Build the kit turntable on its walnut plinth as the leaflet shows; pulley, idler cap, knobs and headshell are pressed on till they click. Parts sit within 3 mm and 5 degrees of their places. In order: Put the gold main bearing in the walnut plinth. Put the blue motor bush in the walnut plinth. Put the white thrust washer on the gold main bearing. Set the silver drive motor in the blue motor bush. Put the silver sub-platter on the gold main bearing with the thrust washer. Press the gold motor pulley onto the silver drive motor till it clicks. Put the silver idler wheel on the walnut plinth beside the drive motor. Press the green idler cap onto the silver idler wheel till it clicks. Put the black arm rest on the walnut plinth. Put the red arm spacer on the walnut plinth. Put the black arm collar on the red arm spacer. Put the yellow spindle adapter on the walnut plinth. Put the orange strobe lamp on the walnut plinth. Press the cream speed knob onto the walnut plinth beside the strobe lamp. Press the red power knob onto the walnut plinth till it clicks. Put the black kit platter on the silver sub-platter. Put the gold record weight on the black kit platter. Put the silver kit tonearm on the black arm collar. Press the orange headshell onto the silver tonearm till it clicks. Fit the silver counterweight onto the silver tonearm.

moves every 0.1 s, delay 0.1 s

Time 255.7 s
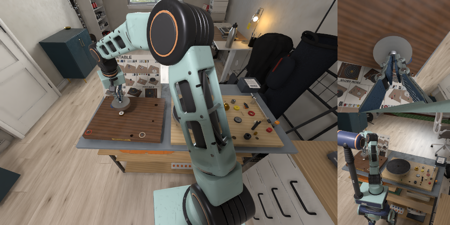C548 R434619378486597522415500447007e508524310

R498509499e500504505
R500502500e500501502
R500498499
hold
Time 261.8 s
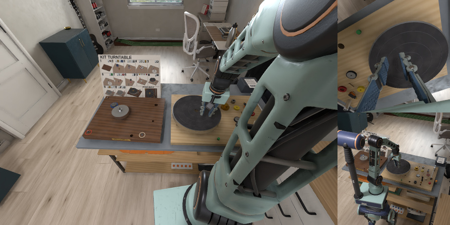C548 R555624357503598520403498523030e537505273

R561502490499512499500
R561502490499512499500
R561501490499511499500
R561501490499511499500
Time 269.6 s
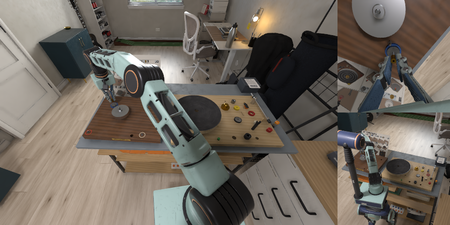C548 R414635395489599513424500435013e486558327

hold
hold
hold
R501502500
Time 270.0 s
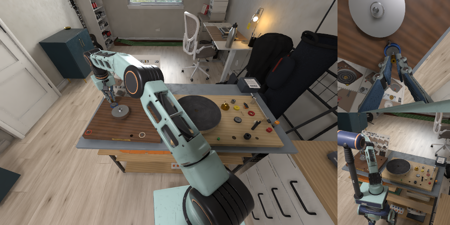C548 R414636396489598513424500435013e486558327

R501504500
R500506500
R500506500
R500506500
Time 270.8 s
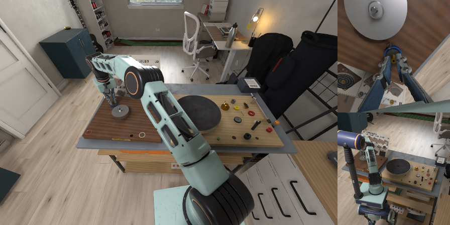C548 R414640396489598513424500435013e486559327

R500506500
R500506500
R500505500
hold
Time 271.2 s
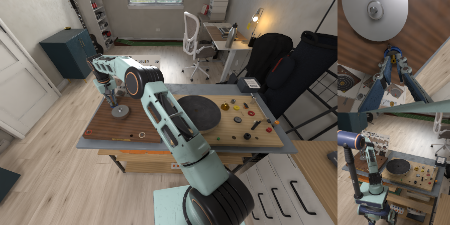C548 R414642396488598513424500435013e485560328

hold
R500503500
R500501499500500500514
R500500499500500500509
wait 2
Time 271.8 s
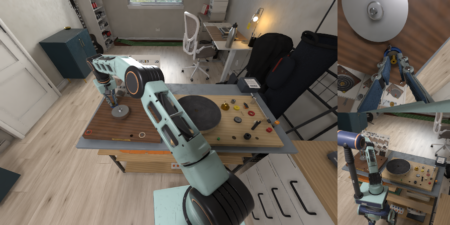C548 R414642395489598513424500435022e486559327

R500498500
R500489500
R500480500
R501476500
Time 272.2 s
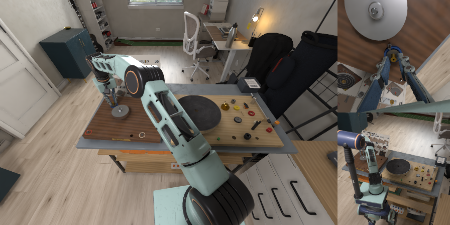C548 R414639395488598514424500435022e486558327

R505478500500501500538
R518484498499504500500
R533490495499506500500
R547495494499508500500
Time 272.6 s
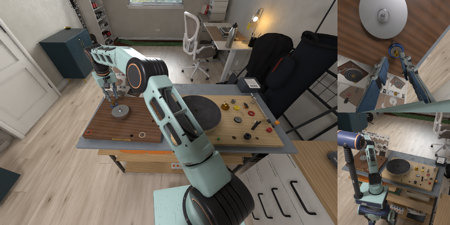C548 R419631395489598513422500438036e489552326

R556498493499511500500e539462492
R561501492499512500500e540465490
R563502491498512499500e536469487
R563502491498512499500
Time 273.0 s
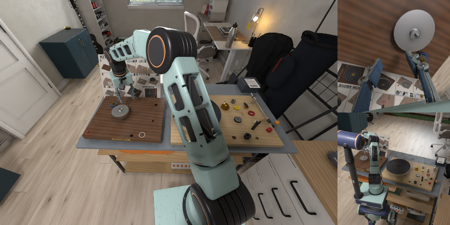C548 R443630392491598515413499451060e505535322

R563502492498512499500
R563502492498512499500
R561502492498512500500
R562502492499512500500
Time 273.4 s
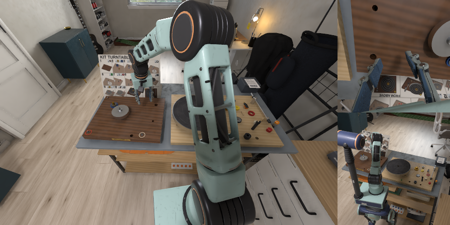C548 R471631388494599514405498468060e518524314

R563502492499512499500
R561502491498512499500
R561502492498512499500
R562502492498512499500
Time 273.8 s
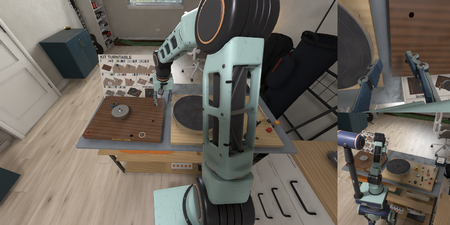C548 R498632385496599514401498486060e529517307

R562502492499512499500
R562502492499512499500
R562502491499512500500
R562502492499512500500
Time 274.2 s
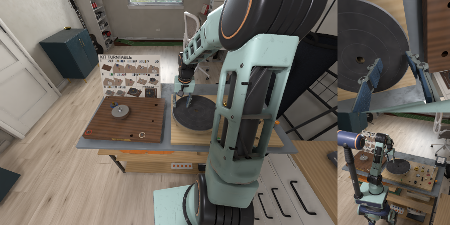C548 R525633381499599513400498504060e536514301

R563502492499512499500
R562502492498512499500
R561502492498512499500
R561502492499512499500e520503499
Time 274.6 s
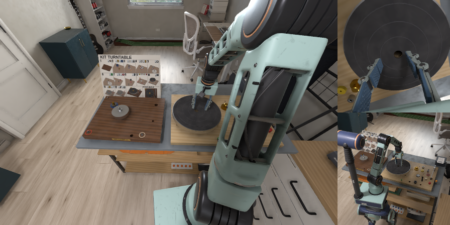C548 R552634378501599511402498522060e544513299

R562502492499512499500
R562502492499512500500
R562503492499512500500
R562503492500512499500
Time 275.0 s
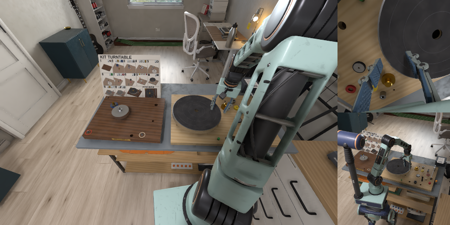C548 R579634374503600509408499539060e553515299

R560504492499511499500
R553510493499510499500
R545516495500509499500
R529518496500506499500
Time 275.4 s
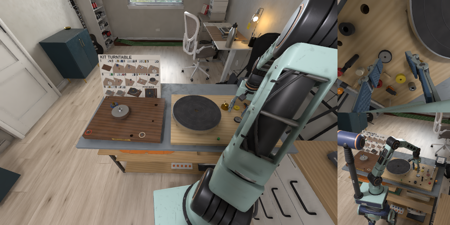C548 R604638371504600508415500553060e562520302

R514517498
R503510500
R500504500
hold
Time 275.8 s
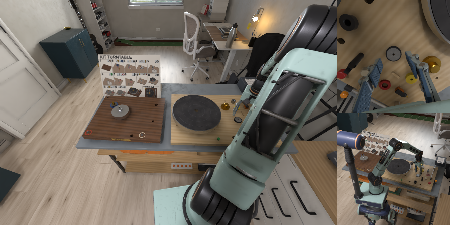C548 R610644370505600507417500556060e567524305

hold
R500508500
R500516500500501500500
R500517500
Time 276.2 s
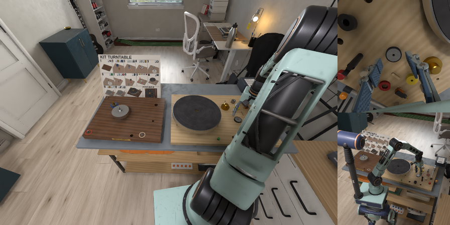C548 R610647371505600507418500557060e567525307

R500513500
R500508500
hold
R500501500
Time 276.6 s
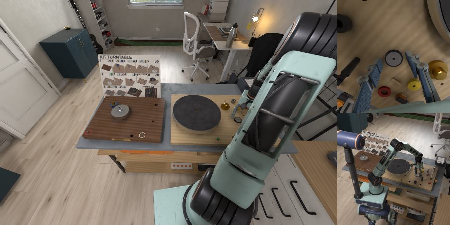C548 R610651371505600507418500557060e568527308

R500500500500500500473
hold
hold
hold
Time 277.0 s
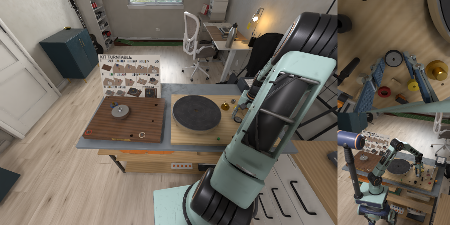C548 R610651371505600507418500557044e568527308

hold
hold
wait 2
R500489500
R500478501
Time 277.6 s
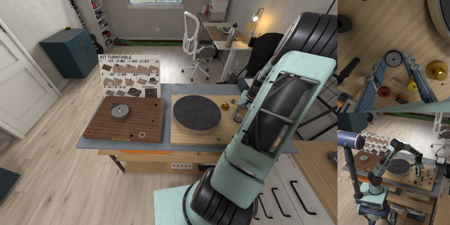C548 R610649370505600507418500557043e568526307

R497471501500499500500
R491470501499498500500
R476475503499496500500
R460481504500493500500
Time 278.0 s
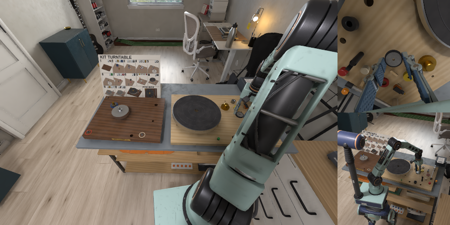C548 R607638371505600507417501555043e565522304

R446489505500490500500
R440493506500489500500
R437496507499489501500
R436497507499489501500
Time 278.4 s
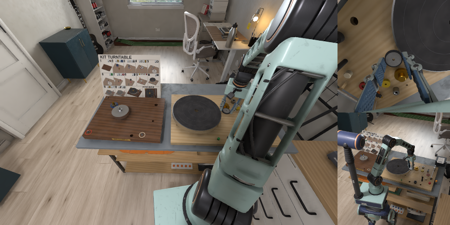C548 R583634373505600508409501542043e555516300

R437497507500489501500
R437497507500489501500
R437497507500488501500e486497500
R437497506500488500500e487498501
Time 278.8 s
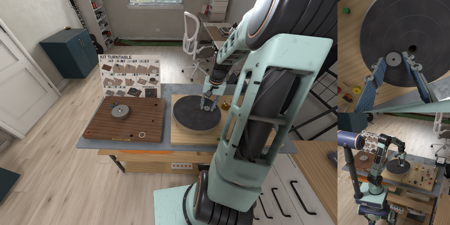C548 R555632376503600508404501527043e545514299

R437497507500489500500e485500503
R436497507500489501500
R437497507500489501500
R437497507500489501500
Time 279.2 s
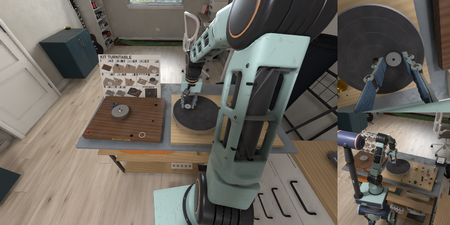C548 R528631379502600509400501510043e539514300

R437497507500488501500
R437497507500488501500
R437497506500489501500
R437497507501489500500
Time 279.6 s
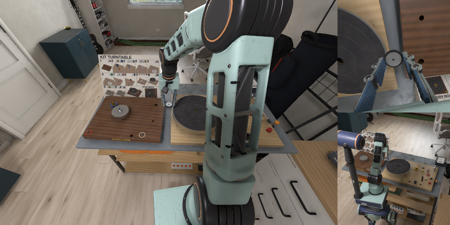C548 R500630382500600508400500492043e531516305

R437497507501489500500
R437497507500489501500
R437497507500488501500
R437498507501488501500
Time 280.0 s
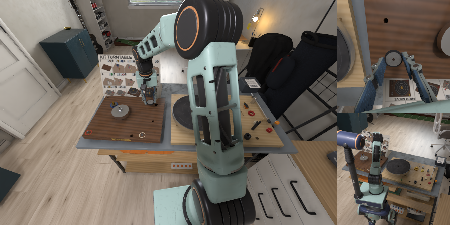C548 R472628385498600508403500476043e520522312

R437498507501489501500
R436497507501489501500
R436498507501489500500
R437499507501489500500
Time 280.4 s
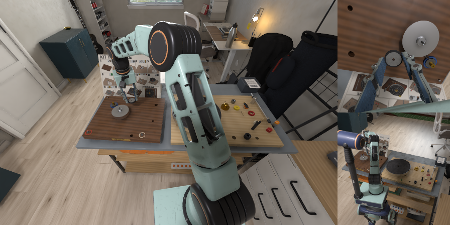C548 R445627388497600508409500459043e507532319

R442503506500490501500
R451508506500491501500
R468513504501494501500
R483515502501497501500
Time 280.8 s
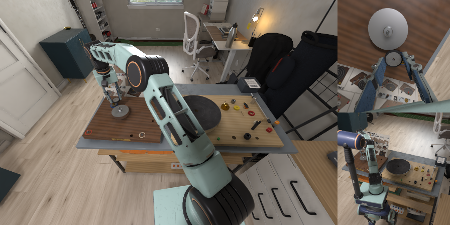C548 R422629390496600506415500447043e489550325

R494509502
hold
hold
hold
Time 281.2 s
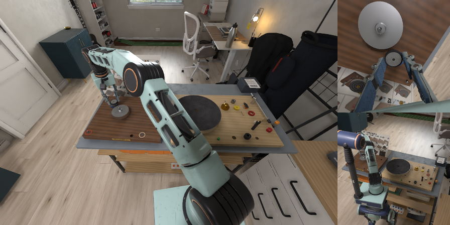C548 R419633390495600507416500445043e486555325

R500501500
R500503500
R500505500
R499506500
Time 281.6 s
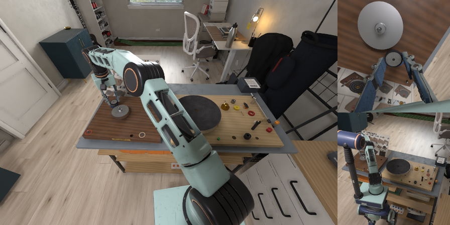C548 R419633390495600507416500445043e486555326

R499506500
R500505500
R501503500
R501502499
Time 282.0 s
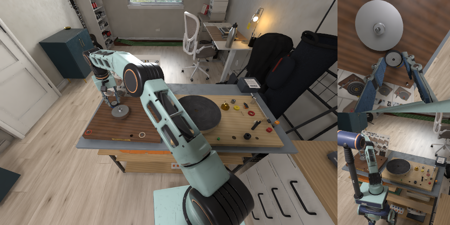C548 R419636390495600507416500445043e486556326

R501502499
R501503499
R500504500
R500504500
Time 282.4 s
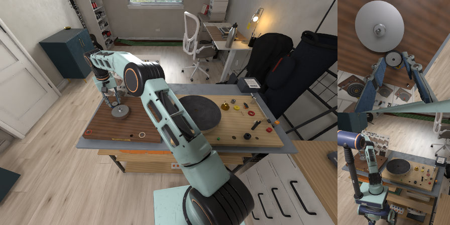C548 R419637390495600507416500446043e486556326

R500505500
R500506500
R500506500
R500506500
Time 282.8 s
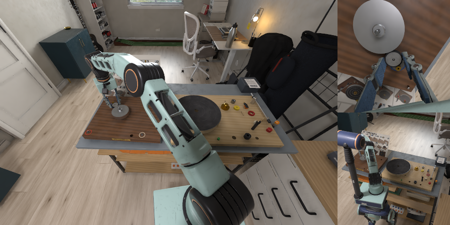C548 R419639390495600507416500446043e486556326

R500506500
R500505500
R500503500
hold
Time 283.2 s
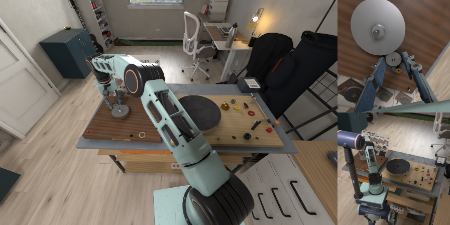C548 R419641390495600507416500446043e486557326

hold
R500501500500500500514
R500501500500500500509
hold
R500498500
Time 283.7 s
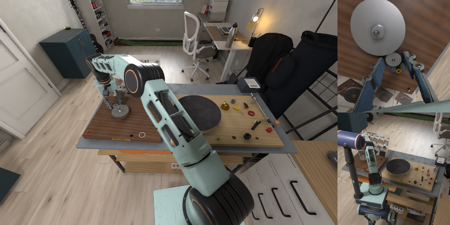C548 R419642390495600507416500446052e486557326

R500489500
R500479500
R501469499
R503466499500501500478
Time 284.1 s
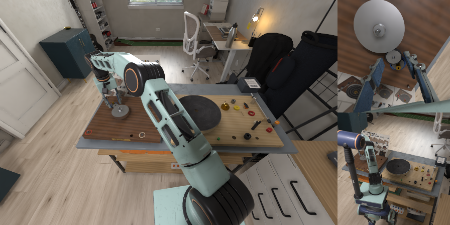C548 R419637390495600507416500446052e486555326

R513469496500503500500e514479496
R525478491500505500500
R540488486500507500500
R551495482499509500500
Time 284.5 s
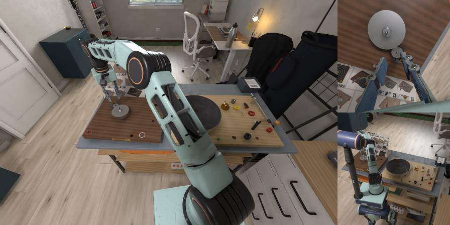C548 R425624388495600508414500449030e492545323

R556501480499511500500
R557503480499511499500
R557504479499511499500
R558505480499511499500
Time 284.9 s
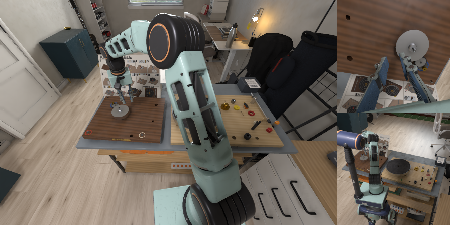C548 R448624380496600509407500463030e509527314

R558505479499512500500
R558504479499512500500
R558504480499511499500
R558504480499511499500
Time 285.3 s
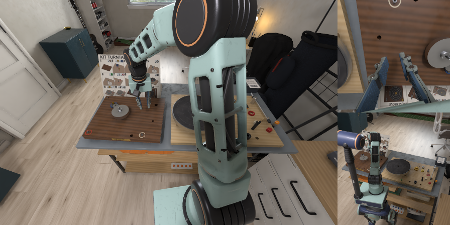C548 R473626371497600509402499479030e521515302

R557504480499511499500
R557504479499511499500
R557504479499511499500
R558505480499511499500
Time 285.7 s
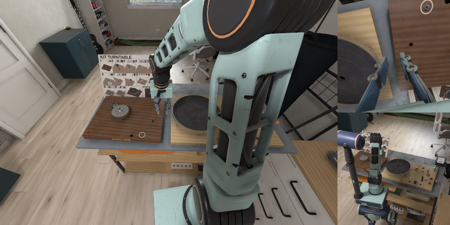C548 R498628362499600509400499496030e529509290

R557505480500511499500
R557504479500511499500
R557504479499512500500
R558504480499512499500
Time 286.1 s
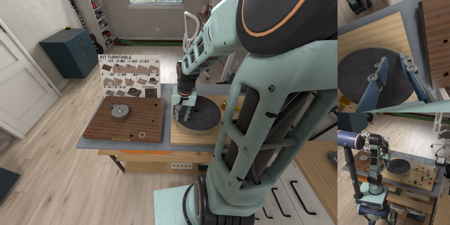C548 R523630354501600510401499513030e533506279

R557505481499511499500
R557505480500511499500
R557506480500511499500
R555508480499511499500
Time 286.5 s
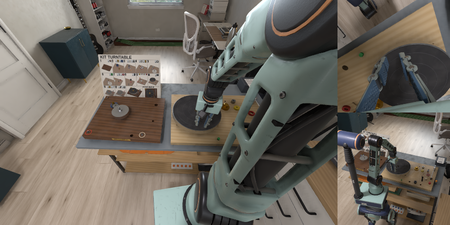C548 R548632345502600509404499530030e536505274

R547515483499509499500
R536521488500507499500
R522522493500504499500
R510519496500502499500
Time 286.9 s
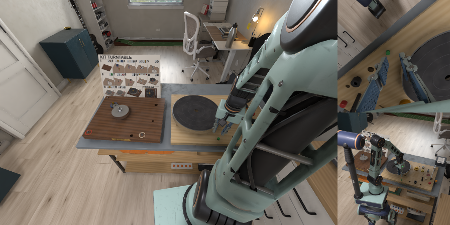C548 R569638338503600509409499542030e541506277

R502511499
hold
hold
hold
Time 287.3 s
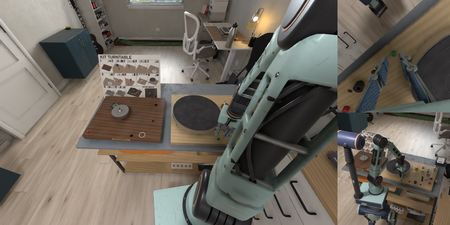C548 R572644337504600508410500544030e543507281

R500508500
R499516500
R499517500
R500513499
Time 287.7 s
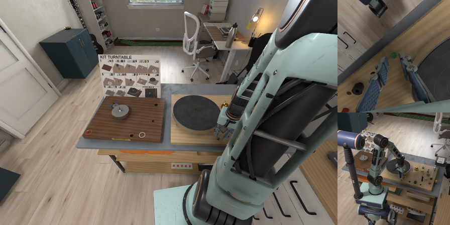C548 R571647337504600508410500544030e545508284

R500508499
R500504500
hold
hold
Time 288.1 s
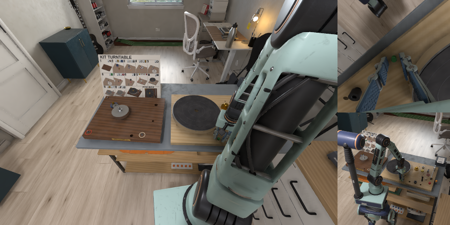C548 R571651337504600508410500544030e546509287

R500500500500500500477
hold
hold
hold
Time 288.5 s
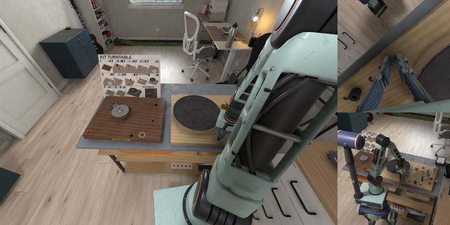C548 R571651337504600508410500544013e546509287

hold
hold
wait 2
R500489500
R500477500
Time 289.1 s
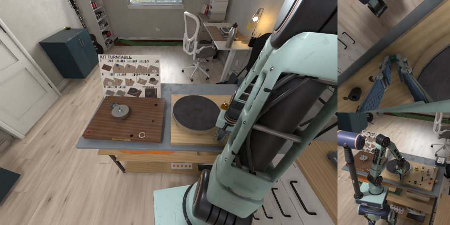C548 R571651337504600508410500544013e546509287

R498470501500499500500
R492470504499498500500
R478474509499496500500
R463481513500493500500
